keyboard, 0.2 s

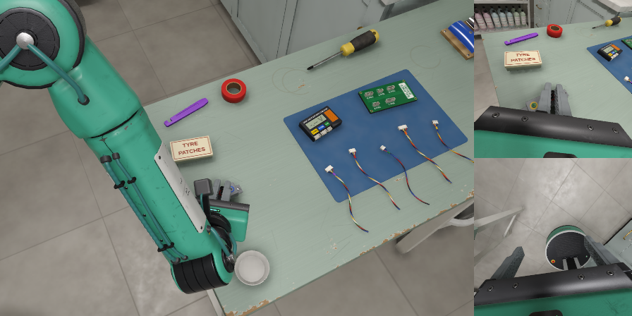R -92 563 -184, 0 100 0, -32 0 -95, 110. L 5 730 342, 13 53 84, 99 -1 -14, 8. Camera 770, 4 87 49, 100 -5 0

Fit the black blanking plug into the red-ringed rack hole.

L> f2 s1
